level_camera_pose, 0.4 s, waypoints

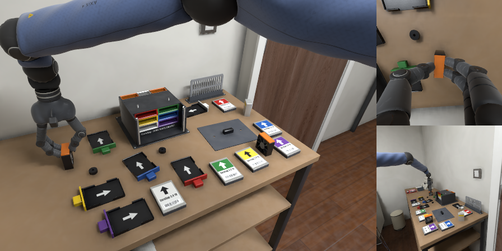R -366 517 613, -1 100 0, -94 0 -35, 18, tips 0 -21 175, 15 20 178, -15 20 177. Base. Camera 1388, 2 56 83, 100 -4 0
R408629403499600500406500465018t500500500i500500500m500500500 B500500500

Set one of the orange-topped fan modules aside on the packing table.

R408629403499600500406499465005
